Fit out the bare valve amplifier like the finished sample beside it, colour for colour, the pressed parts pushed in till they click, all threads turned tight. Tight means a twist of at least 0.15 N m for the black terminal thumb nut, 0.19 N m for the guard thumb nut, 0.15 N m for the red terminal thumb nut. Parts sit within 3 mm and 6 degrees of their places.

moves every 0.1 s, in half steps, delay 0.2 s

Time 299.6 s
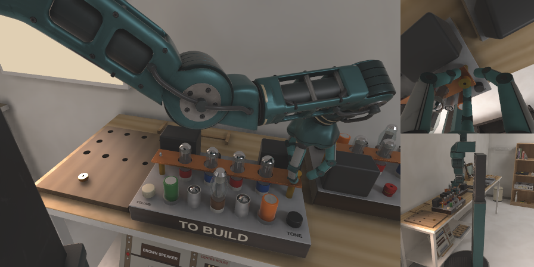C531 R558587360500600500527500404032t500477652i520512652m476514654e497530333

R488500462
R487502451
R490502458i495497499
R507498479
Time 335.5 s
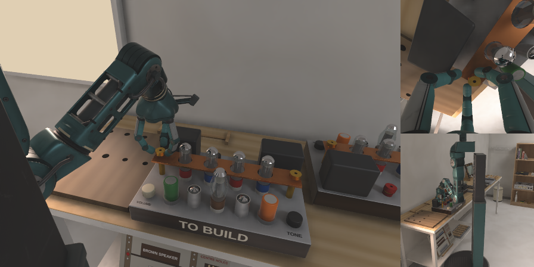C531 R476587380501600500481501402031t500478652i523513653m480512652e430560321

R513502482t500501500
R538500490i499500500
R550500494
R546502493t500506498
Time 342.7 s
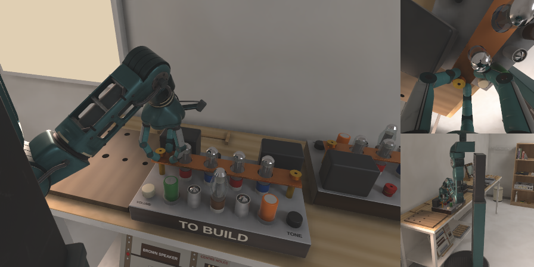C531 R481587375500600500481500402030t500477652i521512652m480512653e430560322

R483500532m504497498
R483502507m505497498
R474502484t500495501m501499499
R467502468t500494501i499499500
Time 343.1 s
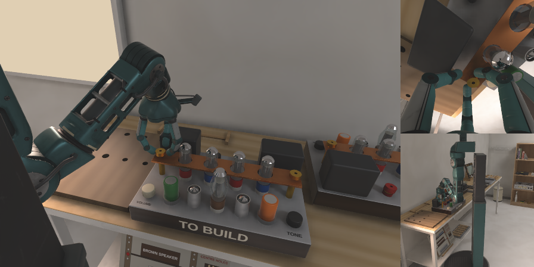C531 R477587381501600500481500402028t500481651i521512652m479512653e432560323

R471502467t500498500
R486500473i494497498
R515500482t500501500
R538502488i499499500
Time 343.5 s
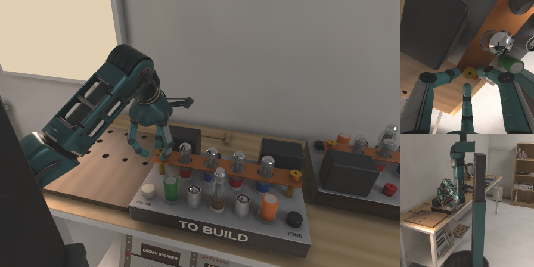C531 R472587377501600500481500402033t500475653i523513653m480512652e427560318

R548502493
R541502494t500506498
R521500507
R500498526
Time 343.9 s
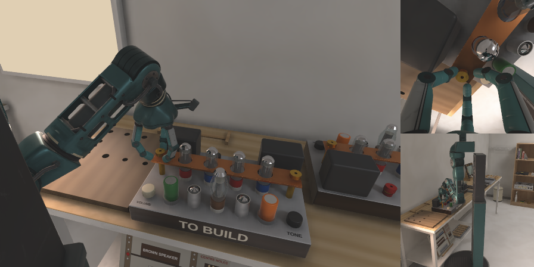C531 R477587375500600500481500402033t500472654i520512652m480512652e428560320

R488498541t500500501
R483500546t500499501m502499500
R483500532m505497499
R481500507m505497499
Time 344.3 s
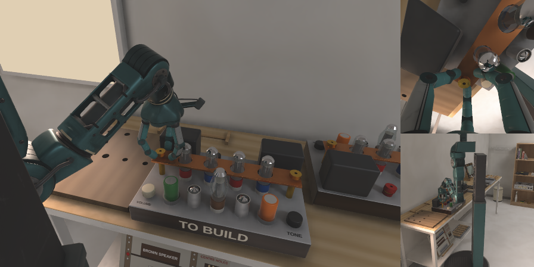C531 R479587378500600500481500402033t500477652i520512653m475514653e432560323

R474502484m502499500
R467502468t500494501
R471502465t500498500m499500500
R484502473i495497498
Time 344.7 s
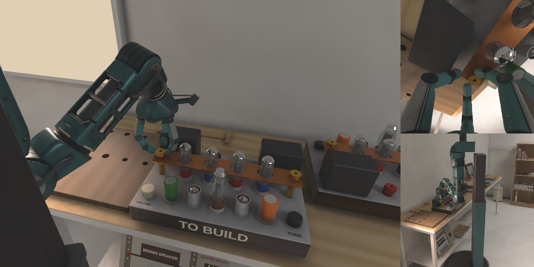C531 R476587381501600500481501402031t500478652i523513654m480511652e430560321

R513502482t500501500i496498498
R538500488i499499499
R548500493
R543502495t500506498i501500500
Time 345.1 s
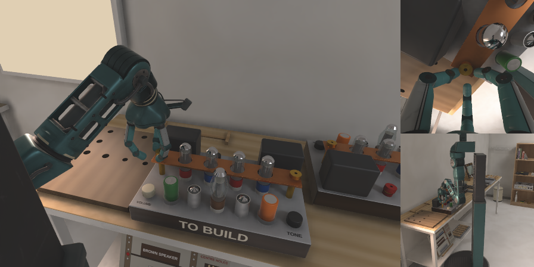C531 R472587375500600500481500402031t500475653i520512652m480512653e426560318

R523500510t500507498
R500498526t500503499
R486498538t500500501
R483500546t500499500
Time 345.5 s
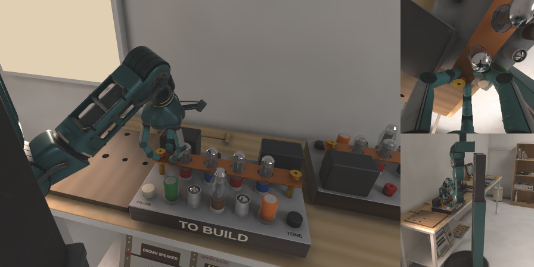C531 R481587375500600500481500402030t500477652i520512652m480512653e430560322

R483500532m505497498
R481500507m505497498
R474502484t500494502m501499500
R467502468t500494502
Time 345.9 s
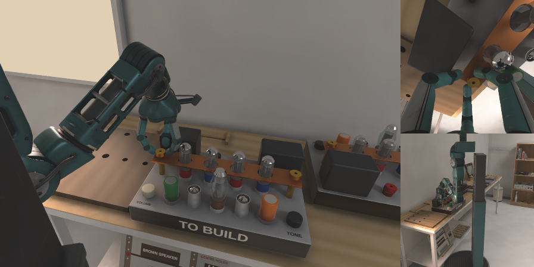C531 R477587382501600500481500402028t500481651i520512652m479512653e432560323

R471502465t500498501
R484502471i494497499
R513500480t500501500
R536500491i499499500
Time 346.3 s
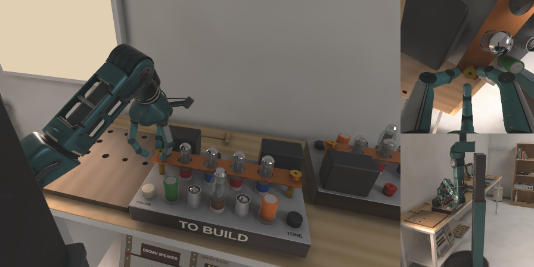C531 R472587377500600500481500402033t500475653i523513653m480512653e427560318

R533500509
R518502517t500505498
R502500512t500505498
R497500506t500501500
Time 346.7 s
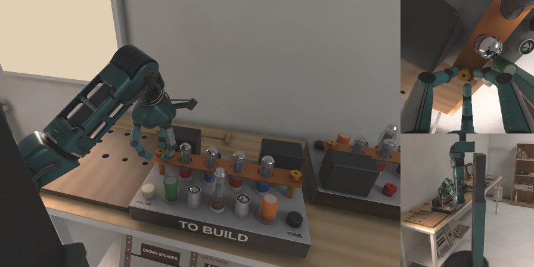C531 R476587376500600500481500402032t500473654i520511652m480512653e428560320

hold
hold
hold
hold
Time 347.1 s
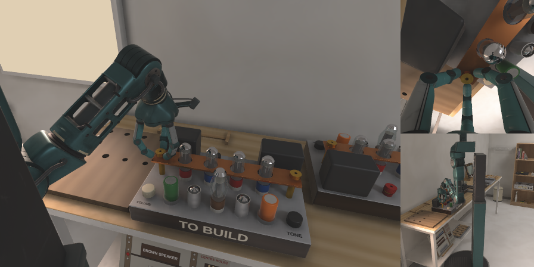C531 R476587377500600500481500402030t500477652i520512652m480512653e429560321

hold
hold
hold
hold
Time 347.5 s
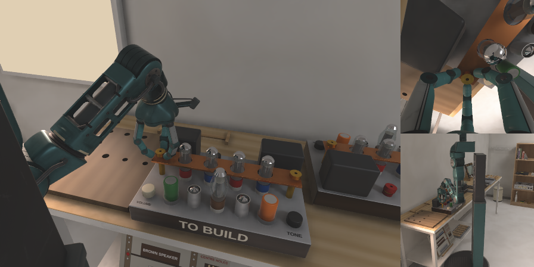C531 R476587377500600500481500402030t500477653i520512652m480512653e429560321

hold
hold
R500498498500488500500
R500498498500478500500t500504500i498499500m503498500
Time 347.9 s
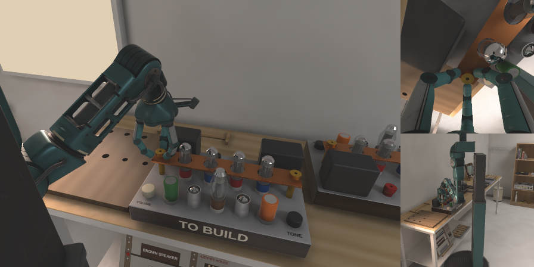C531 R476587377500600500481500402030t500477653i520512652m480512653e429560321

R502500500500484500500t500506500i496498500m505497500
hold
R500500500t500506500i496498500m505497500
Rt500500499i496498500m501500499
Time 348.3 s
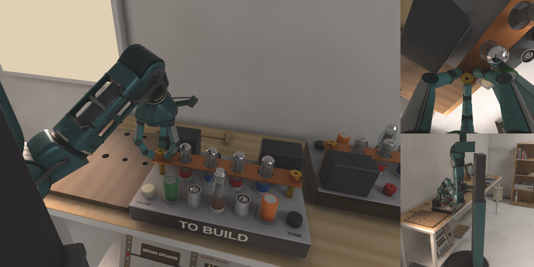C531 R476587377500600500491500400025t500480653i519511652m482511653e430560321

Rt500503499i498499500m503498499
Rt500512494i487493493m514492492
Rt500521489i477487485m524486485
R500500500500504500500
R498500498500522500500t500520489i478487485m524486484
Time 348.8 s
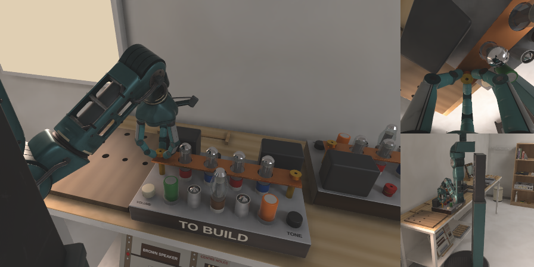C531 R477587377500600500491500400019t500482653i515509652m484509653e430560321

R498498498500544500500t500520489i477486484m526485483
R498498498500556500500t500523487i474485481m528484480
R498498500500554500500t500518490i479488486m523486485
R498498500500536500500t500506497i492496496m508495496
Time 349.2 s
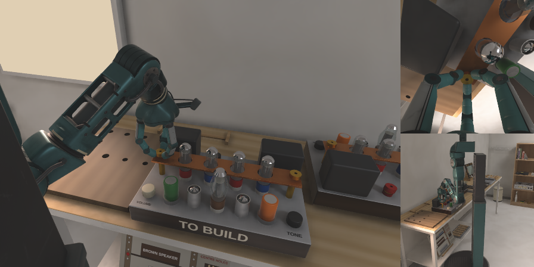C531 R477587377500600500470500405017t500483652i515508652m485509652e429560320

R498498500500512500500t500499500i501500500m499500500
R498498500500482500500t500499500m499501500
R500500500500456500500t500499500i501501500m498501500
R500500500500444500500t500499500i501501500m498501500
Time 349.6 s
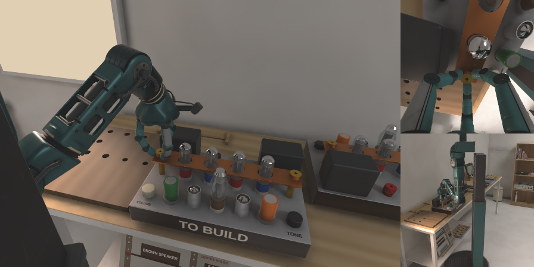C531 R476587377500600500453500412021t500481653i516509652m484509652e428560319

R500500500500446500500t500497500i503502500m497502500
R500500500502466500500t500497499
R500498500502486500500t500498499i502501500
R500500498500498500500
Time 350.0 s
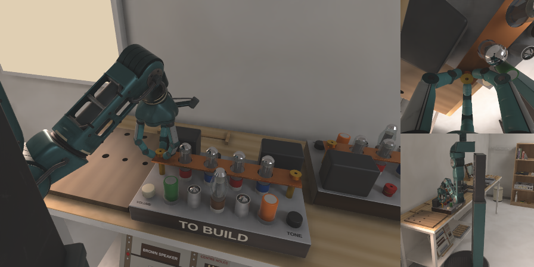C531 R476587377500600500489500401026t500478653i518510652m481511652e430560321

R500500500t500502500i498499500m503499500
Rt500504500i496498500m504497500
Rt500504501
Rt500504500i496498500m505497500
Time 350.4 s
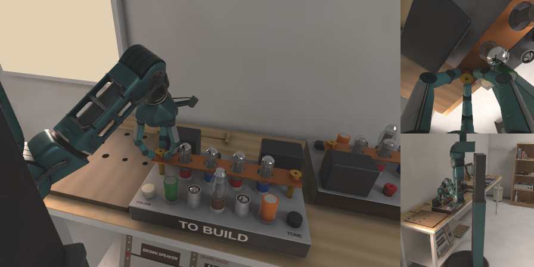C531 R476587377500600500491500400027t500478652i519511652m481511653e430560321

Rt500499500i496498500m501500500
Rt500505498i495497498m506496497
Rt500514493i483490490m518490489
Rt500520490i478487485m523486484
R500500500500504500500t500518491m522487486
R500498500500524500500
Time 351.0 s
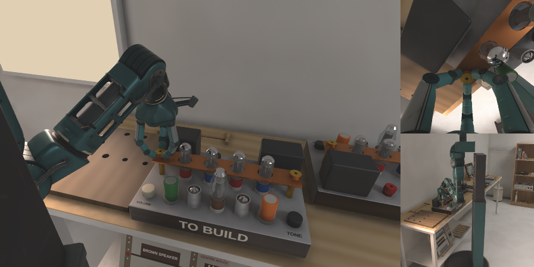C531 R476587377500600500491500400019t500481652i515509652m484509652e430560321

R500498500500544500500
R500498498500554500500t500518491i477487485m522487486
R500498498500554500500t500515493i481489489m519489489
R500498498500536500500t500505498i493496497m507496497
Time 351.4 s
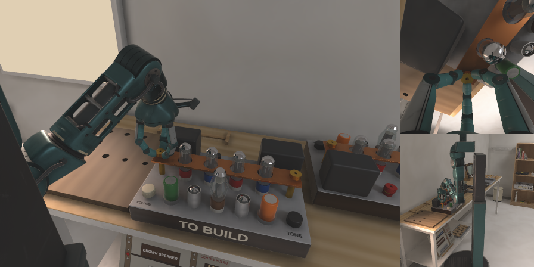C531 R476587377500600500475500403018t500482652i515509652m485509652e429560320

R500498498500512500500t500499500i501500500m499500500
R500500498500482500500t500498500i501501500
R498500500500456500500t500498500i502501500m499501500
R500500500500444500500t500498499i502501499m499501499
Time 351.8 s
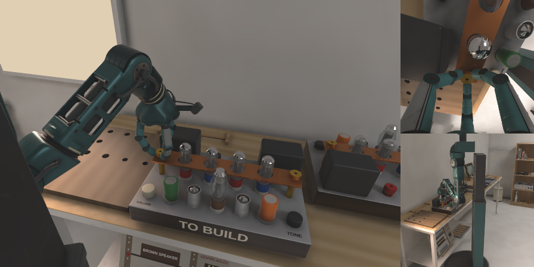C531 R477587377500600500451500413020t500481652i515509652m484509652e428560319

R500500500500444500500i502501499m498501499
R500500500500464500500i502501500
Ri502501500m498501500
Rt500499501i502501501
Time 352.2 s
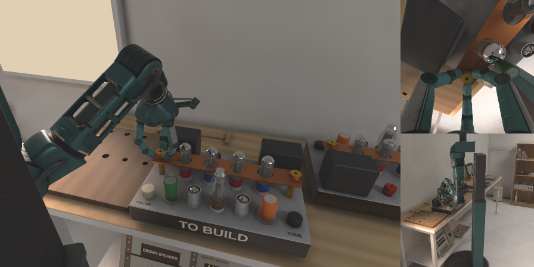C531 R476587377500600500486500401024t500478651i517510652m482510652e430560321

R500500500t500500501i499499501m501500501
Rt500503501i497498501m503499501
Ri496498500
Rt500504500i495497500m504498500
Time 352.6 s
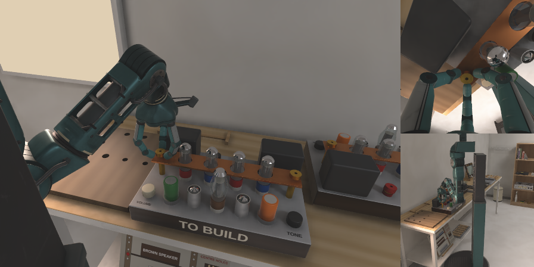C531 R476587377500600500491500400027t500478652i519511653m481511652e430560322

Rt500505500i495497500m505497500
Rt500504498i494497497m506497497
Rt500513493i483490489m518490489
Rt500522487i472484479m528484480
R500500500500504500500t500525486i470483477m530483478
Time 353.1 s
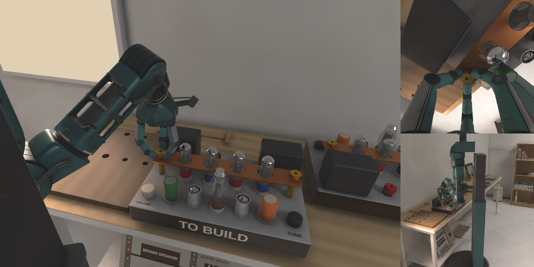C531 R476587377500600500491500400020t500481653i515509653m484509653e430560322

R500498502500524500500t500524486m529483479
R500498502500544500500m528484479
R500498502500554498500i472483479
R500498502500554498500t500518490i478487485m522487485
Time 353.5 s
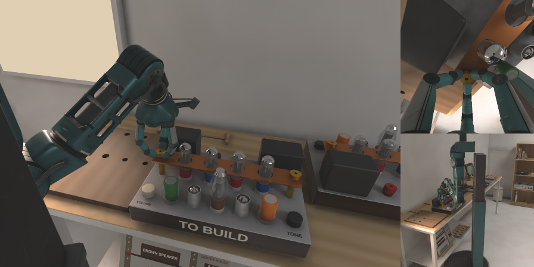C531 R476588377500600500480500402017t500482652i514508652m485508652e430560321

R502498500500536500500t500506497i492495496m508495496
R502498500t500499500i499500500m499500500
R502498500500482500500t500499500i501500500
R502500500500456500500t500498500m499501500
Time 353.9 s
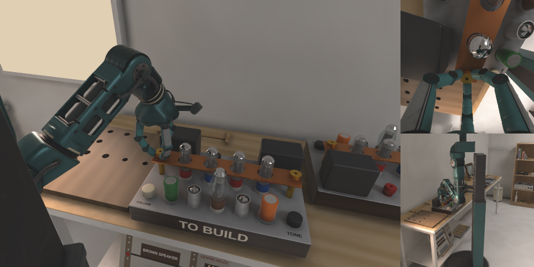C531 R476587377500600500452500412019t500481652i515509652m485509652e428560319

R500500498500444500500t500498500i501501499m499501500
R500500500500446500500t500497500m499501499
R500500500500466500500t500498500i502501499
R500500500500488500500t500499500
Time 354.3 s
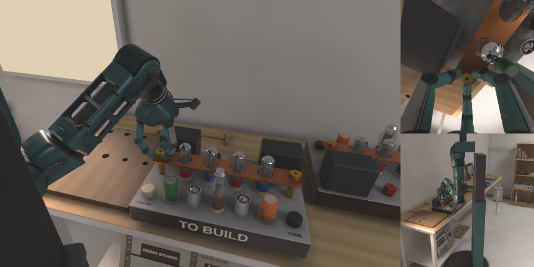C531 R476587377500600500481500402023t500479652i517510652m483510652e429560320

R500500500500498500500t500501500m499501500
Ri499500501m501500501
Rt500504501i498499501m502499501
Rm503498501
Rt500504500i496498500m504498500
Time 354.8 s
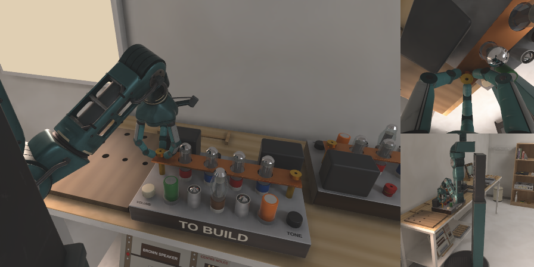C531 R477587377500600500491500400026t500478652i518510652m482511652e430560322

Rt500501500i496498500m505497500
Rt500505498i494497497m506496497
Rt500515493i483490490m518490490
Rt500524487i473484481m528484480
R500500500500504500500t500526485i470483478m530482477
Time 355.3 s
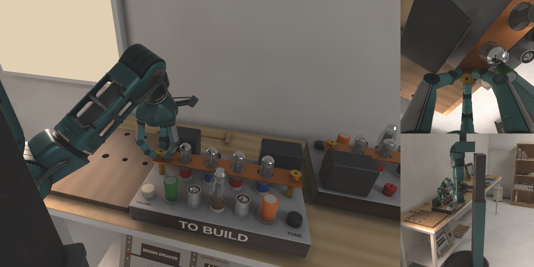C531 R477587377500600500491500400020t500481653i516509653m484509653e430560322

R500500500500522500500i471483478
R498500500500544500500
R498498500500556500500
R500498500500554500500t500519490i478487486m523487485
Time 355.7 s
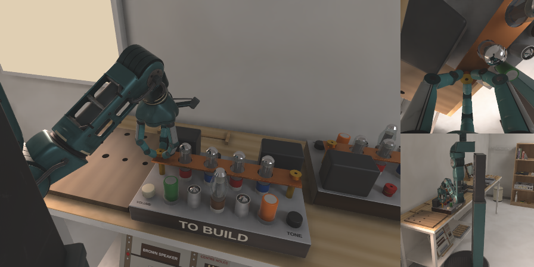C531 R477587377500600500480500402017t500483652i514508652m485508652e430560321

R502498502500536500500t500508497i492496496m507496496
R502498502500512500500t500501500i501500501m499501501
R502500502500482498500t500500499i501501500m498501500
R502500500500456500500t500499499i501501500m498501500
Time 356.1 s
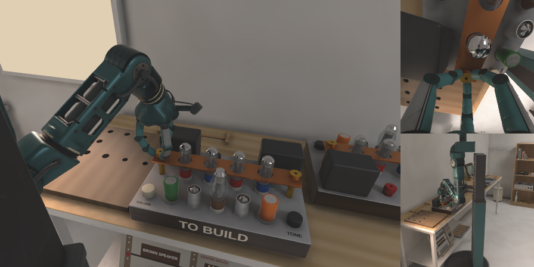C531 R476587377500600500451500413018t500481653i514508652m485508652e428560319

R502500500500444500500t500498499i501501499m498501499
R502500500500446500500t500497500i503502500m497502500
R500500500500466500500i503502499
R500500500500486500500t500499500i502501500
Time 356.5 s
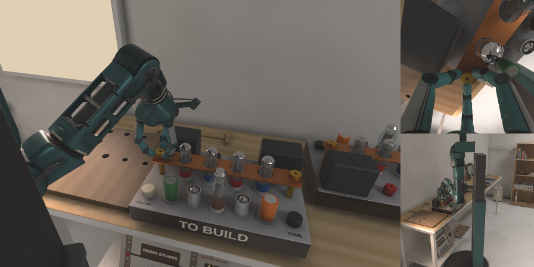C531 R477587377500600500481500402024t500479652i517510652m483510652e429560320

Ri501501500
Rt500502500i499500501m502499500
Rt500504500i497498501m504498500
hold
Rt500504500i496498500m504498500
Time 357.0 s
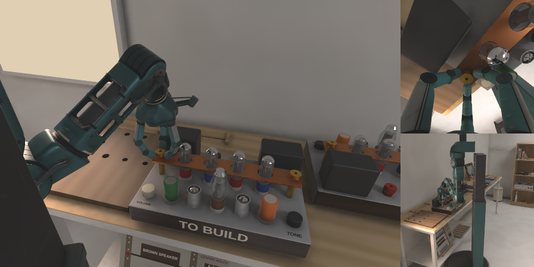C531 R477587377500600500492500400028t500478652i519511652m481511652e430560322

Rt500499500i495497500m501500500
Ri495497500
Rt500509496i489493494m512493494
Rt500519491i478488485m523487486
R498500500500504500500t500517493i481489487m521488488
